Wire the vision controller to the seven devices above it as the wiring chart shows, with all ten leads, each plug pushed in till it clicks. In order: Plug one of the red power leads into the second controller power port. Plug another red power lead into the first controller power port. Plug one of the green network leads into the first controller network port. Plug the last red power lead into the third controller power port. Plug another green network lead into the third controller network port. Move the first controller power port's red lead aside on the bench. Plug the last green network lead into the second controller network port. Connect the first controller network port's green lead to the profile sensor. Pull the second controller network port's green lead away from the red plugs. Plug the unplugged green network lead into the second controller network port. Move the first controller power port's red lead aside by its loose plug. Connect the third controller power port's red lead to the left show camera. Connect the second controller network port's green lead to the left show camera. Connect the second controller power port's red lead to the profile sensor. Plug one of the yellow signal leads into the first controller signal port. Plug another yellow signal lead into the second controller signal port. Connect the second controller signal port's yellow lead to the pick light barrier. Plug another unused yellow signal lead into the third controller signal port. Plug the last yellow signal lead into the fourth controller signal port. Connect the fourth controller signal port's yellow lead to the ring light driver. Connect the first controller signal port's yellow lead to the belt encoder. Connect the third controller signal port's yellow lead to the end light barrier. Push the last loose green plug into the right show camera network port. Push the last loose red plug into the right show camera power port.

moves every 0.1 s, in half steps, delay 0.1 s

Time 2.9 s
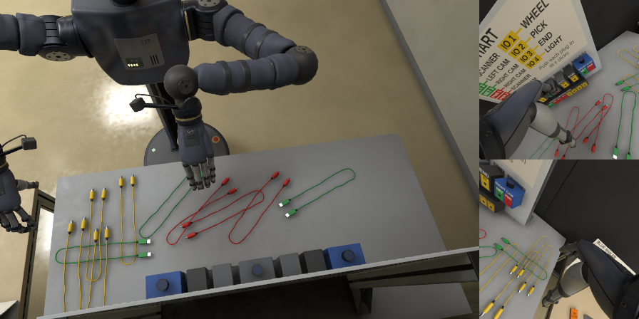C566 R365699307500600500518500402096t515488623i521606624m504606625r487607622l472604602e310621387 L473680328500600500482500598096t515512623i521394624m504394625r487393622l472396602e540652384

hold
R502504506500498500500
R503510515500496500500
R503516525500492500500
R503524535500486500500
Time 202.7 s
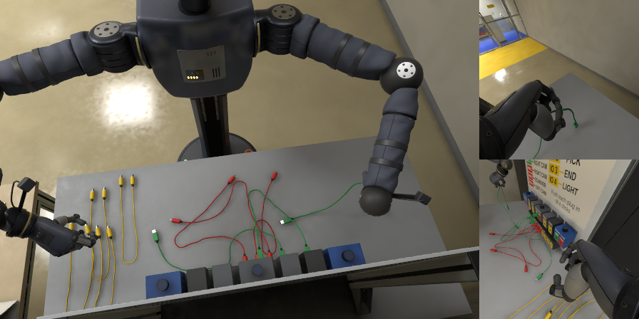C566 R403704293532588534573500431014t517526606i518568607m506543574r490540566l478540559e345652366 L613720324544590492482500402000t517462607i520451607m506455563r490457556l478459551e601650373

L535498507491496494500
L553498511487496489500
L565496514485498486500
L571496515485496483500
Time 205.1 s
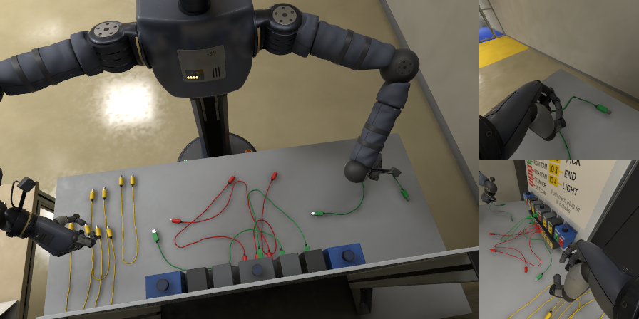C566 R403704293532588534573500431014t517526606i518568607m506543574r490540566l478540559e345652366 L626757354547586480462499407000t517462607i520451607m506455563r490457556l478459551e610662392

L497550554504516505500e508528539
L499550556501516504500
L499552553501516504500
L499550543501512502500
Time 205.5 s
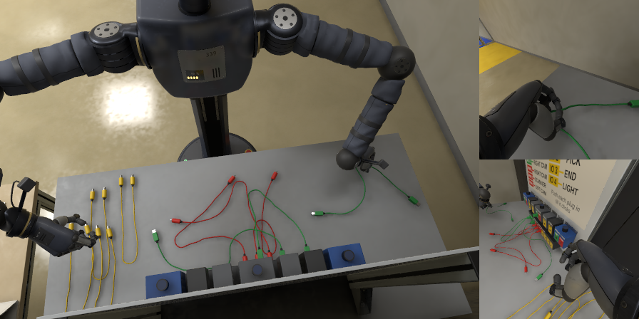C566 R403704293532588534573500431014t517526606i518568607m506543574r490540566l478540559e345652366 L626767364542588477452500412000t517462607i520451607m506455563r490457556l478459551e611666398

L500546530501510502500e498524507
L499538516e496524501
L500528507
L498516501
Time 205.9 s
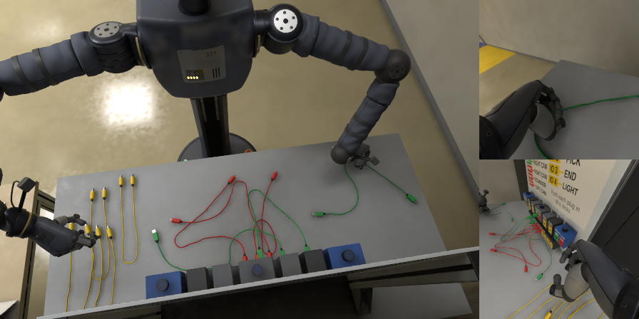C566 R403704293532588534573500431014t517526606i518568607m506543574r490540566l478540559e345652366 L625777369540588475447500415000t517462607i520451607m506455563r490457556l478459551e611670399

L498504501
hold
hold
L488500501500498500500
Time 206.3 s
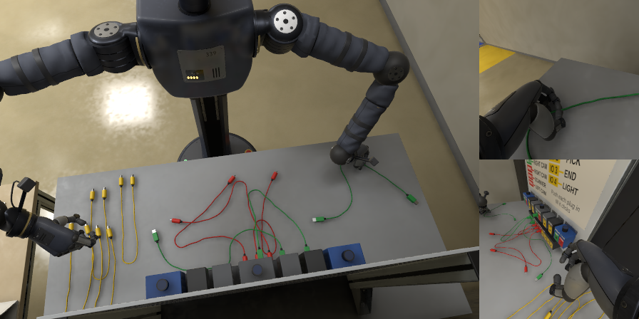C566 R403704293532588534573500431014t517526606i518568607m506543574r490540566l478540559e345652366 L625778370540588475447500415000t517462607i520451607m506455563r490457556l478459551e610671398

L475500503
L460500507500496500500
L451500508499492498500
L449500508500492500500
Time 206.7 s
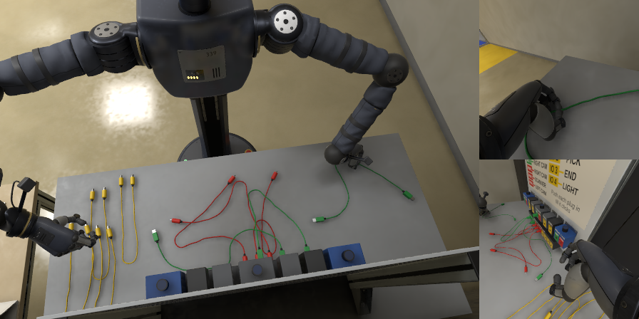C566 R403704293532588534573500431014t517526606i518568607m506543574r490540566l478540559e345652366 L617778371541588476451500413000t517462607i520451607m506455563r490457556l478459551e609673396

L455500506500492500500
L465500506
L474500504500496500500
L487500502t501496497i500501498m500500502r500501502l500500501
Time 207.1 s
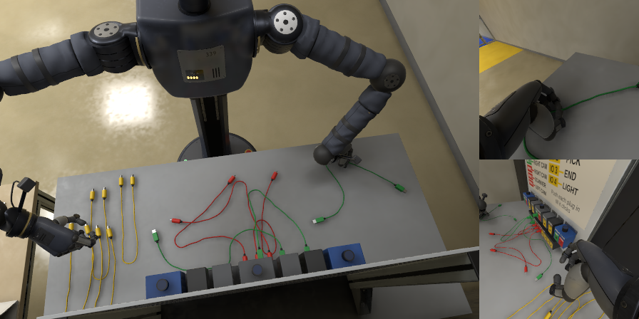C566 R403704293532588534573500431014t517526606i518568607m506543574r490540566l478540559e345652366 L609778372542588478454500411000t517462607i520451607m506455563r490457556l478459551e608675394

Lt500505500i498489500m500501507r500502506l501503503
Lt500512500i497482501m500502508l501502507
L500500500t500514501i497482501m500501508
Lt500509501r500500502l500500504
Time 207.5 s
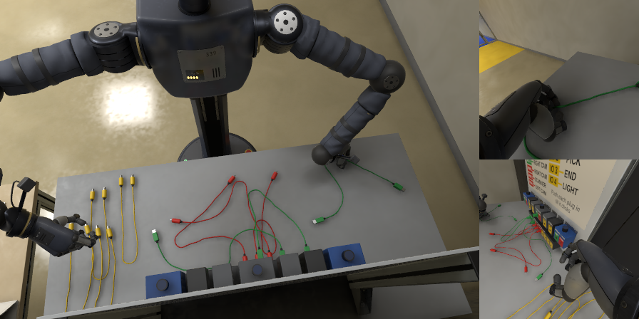C566 R403704293532588534573500431014t517526606i518568607m506543574r490540566l478540559e345652366 L609778372542588478455500411011t517472607i517434608m506457571r490459562l479461557e608675394

Lt500503500i499497500m500499503r500500502
Lr500500502l500500502
Li500501500r500500502
hold
Lr500501501
Lr500501501
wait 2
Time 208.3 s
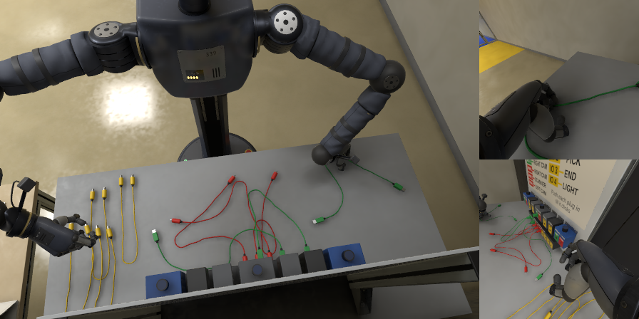C566 R403704293532588534573500431014t517526606i518568607m506543574r490540566l478540559e345652366 L609778372542588478455500411016t517475607i517431608m506456574r490460566l479461560e608675394

L500498500
L500486500
L497470500500498500500
L493452498500490500500
L488442494500480500500
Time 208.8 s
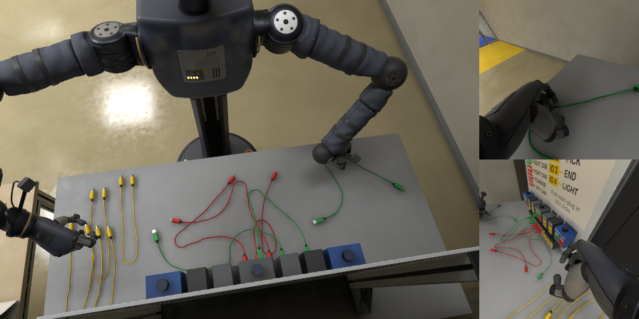C566 R403704293532588534573500431014t517526606i518568607m506543574r490540566l478540559e345652366 L608771372543588480458500409016t517475607i517431608m506456574r490460566l479461560e609672396

L482446489502472499500
L478456487502466499500
L477462485500462500500
L477464485500462500500
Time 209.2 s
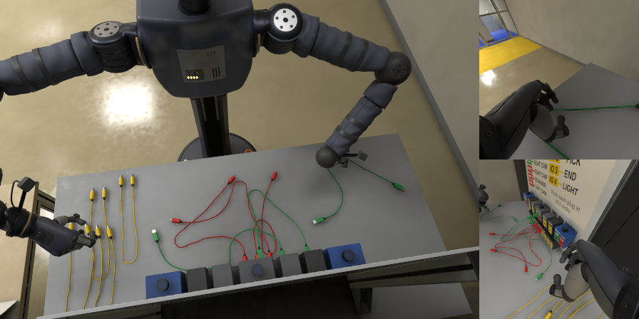C566 R403704293532588534573500431014t517526606i518568607m506543574r490540566l478540559e345652366 L603761370546588491481500402016t517475607i517431608m506456574r490460566l479461560e610669395

L477466485500462500500
L478470487500464500500
L487482492500478500500
L496494498
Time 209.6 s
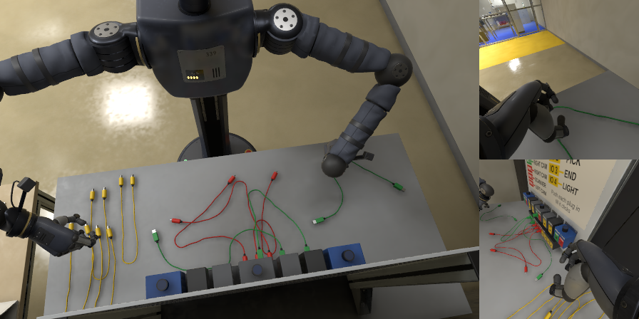C566 R403704293532588534573500431014t517526606i518568607m506543574r490540566l478540559e345652366 L599755368547588502505500400016t517475607i517431608m506456574r490460566l479461560e609668393

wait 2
Lt500500501i499499502
Lt501506509i498492511
Lt500519517i497478517
Lt500530515i499471513
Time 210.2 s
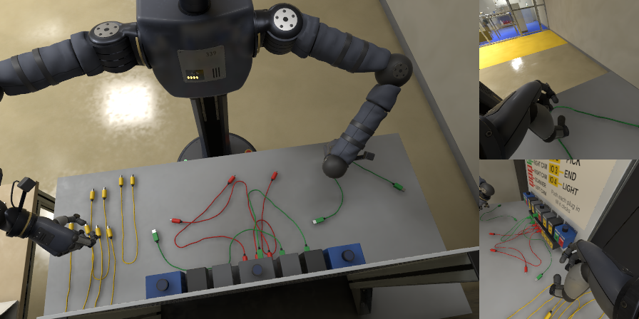C566 R403704293532588534573500431014t517526606i518568607m506543574r490540566l478540559e345652366 L599754368547588502505500400023t518479613i515425616m506456574r490460566l479461560e609668393

Lt498529507i501477505
Lt498518500i501486499
Lt498508498
hold
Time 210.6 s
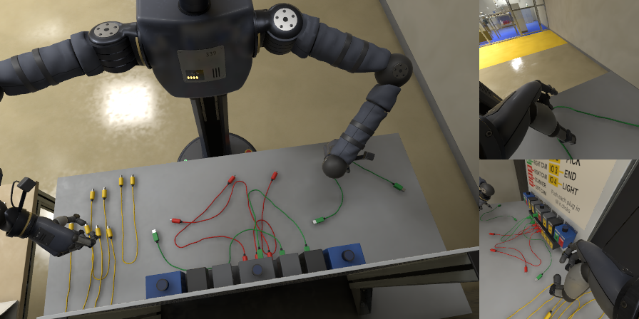C566 R403704293532588534573500431014t517526606i518568607m506543574r490540566l478540559e345652366 L599755368547588502505500400068t516510624i515397625m506456574r490460566l479461560e609668393

hold
hold
hold
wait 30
L500496483494488499500t500488501i500506501
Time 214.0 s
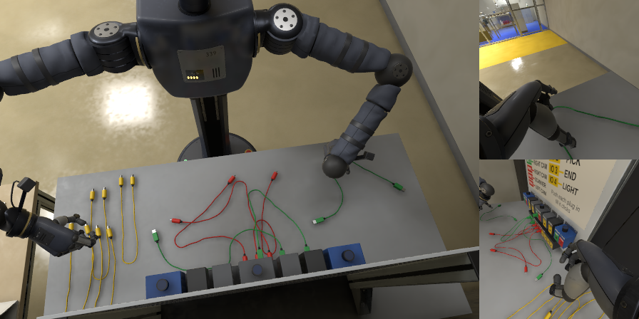C566 R403704293532588534573500431014t517526606i518568607m506543574r490540566l478540559e345652366 L599755368547588502505500400071t515512623i515396624m506456574r490460566l479461560e609668393

L501494467487476499500t500482501i500512501e498490487
L501494467483472497500t500484501i500512501e499492491
L498496474484468495500t500486500i500508499
L499496478485466496500t500487500i500509499
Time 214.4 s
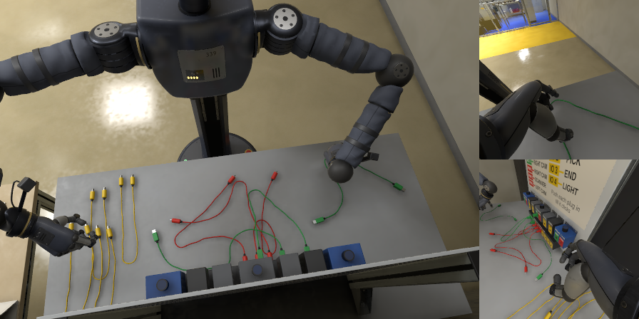C566 R403704293532588534573500431014t517526606i518568607m506543574r490540566l478540559e345652366 L599753362548587502522490403047t515495624i515409626m506456574r490460566l479461560e609667392

L501496477485466496500t500488500i500510499
L501498477488466494500t500490500i500512500
L499500476491464494500t500491500i500513500
L498500474492464496500t500492500i500512500
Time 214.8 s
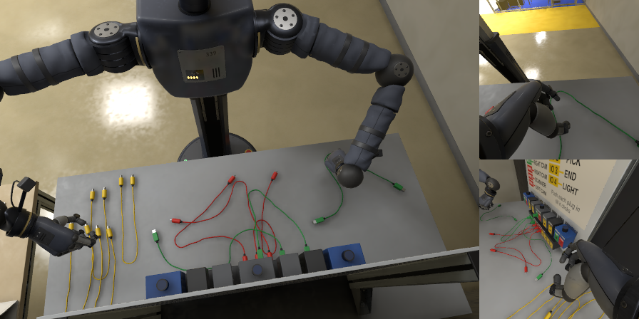C566 R403704293532588534573500431014t517526606i518568607m506543574r490540566l478540559e345652366 L599753358551586506544481412029t515482624i515420625m506456574r490460566l479461560e609667391

L498500474493464498500t500501500i500502500l500500499
L499502476497464500500t501495499i501506499m500500498r500500499l500500498
L501502474500462503500t500501500i500501500m499500500r500500501l501500500
L501504474501462504500t500496499i500505499m500500499r500500499l501500500
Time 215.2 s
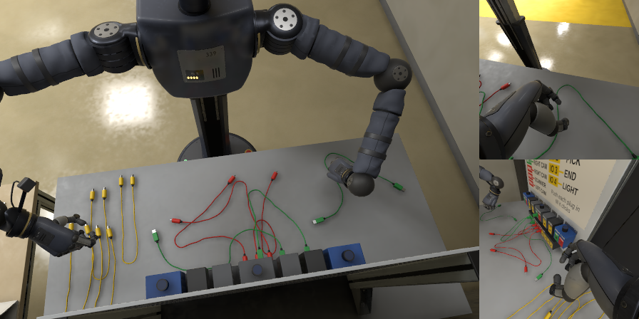C566 R403704293532588534573500431014t517526606i518568607m506543574r490540566l478540559e345652366 L599753352549585517566476429019t515477624i515429625m507456574r490460565l478461559e608668388

L501504474502464506500t499500501i499500501m500500501r500500501
L501504477503466508500t500498500i500502500e490506480
L502504479503464510500t501492499i501507499m500500498r500500498l500500498e490506480
L502504479502464513500t500498500i500503500m500500501r499500500l500500501
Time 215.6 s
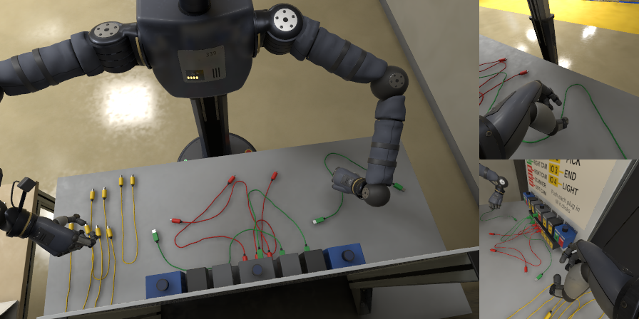C566 R403704293532588534573500431014t517526606i518568607m506543574r490540566l478540559e345652366 L599754347538587531584481450015t515474624i515432625m506457574r490460566l479461559e605671384

L503506480502466513500t500494499i500506499m500500499r500500499l500500499
L503506480502466513500t499504501i499496501m500500502r500500501l500500501
L503506480502466513500
L503506480501466514500r500500501
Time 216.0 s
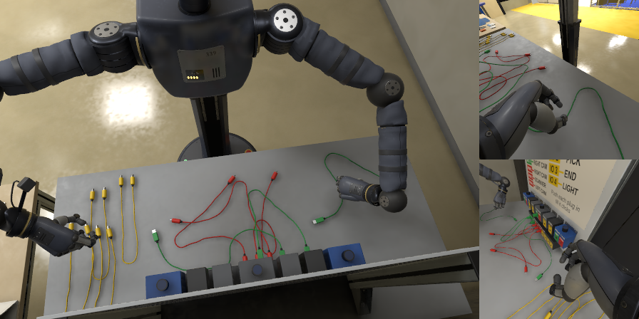C566 R403704293532588534573500431014t517526606i518568607m506543574r490540566l478540559e345652366 L598755342517589542597492478010t515471624i515435625m506457574r490460565l479461559e602675380

L503506483499466516500t500502500
L504506485499466516500
L504506485501466514500
L503506483499466513500
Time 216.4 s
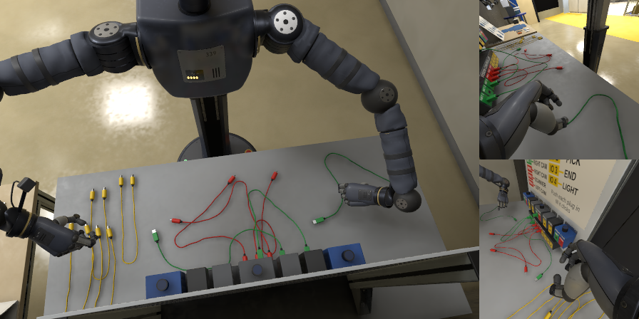C566 R403704293532588534573500431014t517526606i518568607m506543574r490540566l478540559e345652366 L598757339495590544600504504014t515474624i515433626m506457575r490460566l479461559e600680378

L503506483498466514500
L502506486499466513500
L502506486500464510500
L501506484500464510500
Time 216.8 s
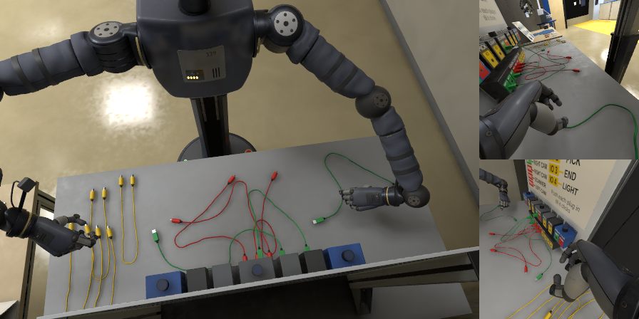C566 R403704293532588534573500431014t517526606i518568607m506543574r490540566l478540559e345652366 L598758335475588539594513530014t515474624i515433626m506457575r490460566l479461559e598684378

L501508484500464510500
L498508484500464510500
L501506484501464509500
L499504486503464508500e510516537
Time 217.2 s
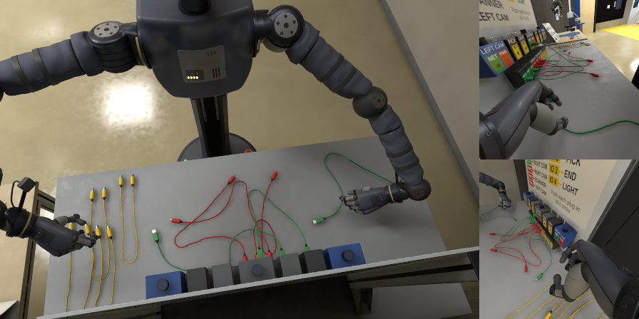C566 R403704293532588534573500431014t517526606i518568607m506543574r490540566l478540559e345652366 L597759331458586531581520555014t515474624i515433626m506457575r490460566l479461559e598687382

L499504486505464506500e513518545
L499504486506464505500e513514545
L495504484509464506500e509510543
L495504484509464506500e510508540
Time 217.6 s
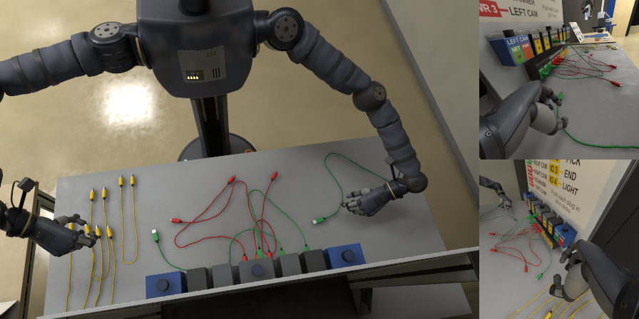C566 R403704293532588534573500431014t517526606i518568607m506543574r490540566l478540559e345652366 L596760327447582521562520576014t515474624i515433626m506457575r490460566l479461559e601691391

L495502484509464506500e512504541
L492500486512464506500e512504543
L491498487513466508500
L490498490514466509500
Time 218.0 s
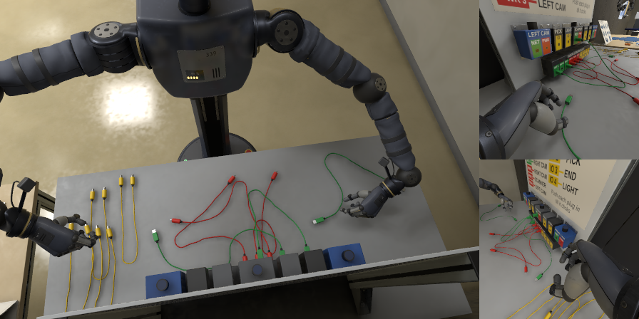C566 R403704293532588534573500431014t517526606i518568607m506543574r490540566l478540559e345652366 L594760323439578513538515591014t515474624i515433626m506457575r490460566l479461559e603692400

L490498490514466509500e507500537
L486500488515468511500e504502532
L483504487515468511500e503504528
L478514487511474509500e497512520
